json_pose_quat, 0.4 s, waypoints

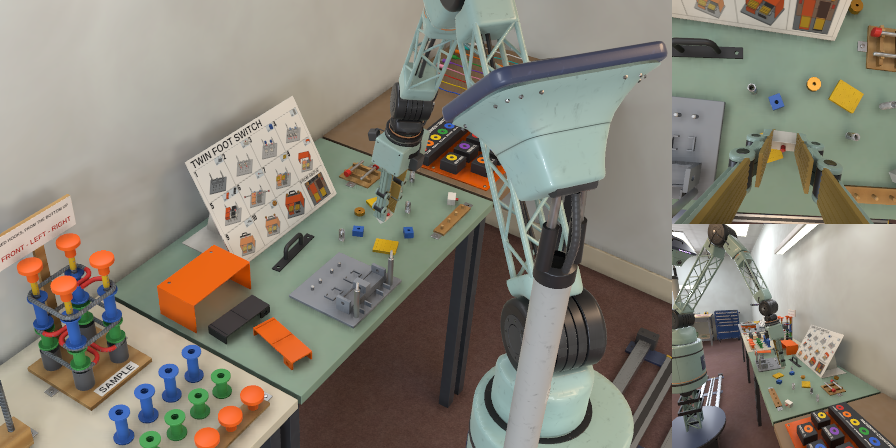R 651 -458 109, 19 -6 -98, -4 -100 5, 34. Base. Camera -325 1177 1443, 46 -66 -59, -82 -57 1
{"arm": {"position": [0.651, -0.458, 0.109], "rotation": [0.027, 0.995, -0.020, 0.095], "gripper": 0.034}, "base": [0.000, 0.000, 0.000]}

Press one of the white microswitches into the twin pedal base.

{"arm": {"position": [0.647, -0.335, 0.095], "rotation": [0.032, 0.990, -0.017, -0.136], "gripper": 0.025}}
